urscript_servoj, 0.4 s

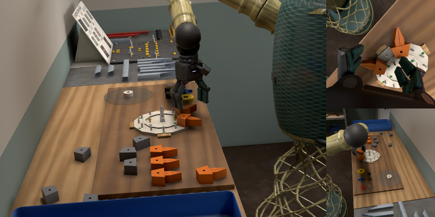R joints 121 22 69 127 -71 -67 -26, 496 65 85, 0 1 -100, 85 52 1, 91. Torso joints 552. Camera 558 1701 704, 2 -93 -36, -100 0 -6
servoj([2.1089, 0.3855, 1.2004, 2.2108, -1.2404, -1.1611, -0.4547])
rq_move(47)
set_torso([0.552])

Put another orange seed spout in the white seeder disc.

servoj([2.0467, 0.2979, 1.2758, 2.1487, -1.2553, -1.2090, -0.3475])
rq_move(30)
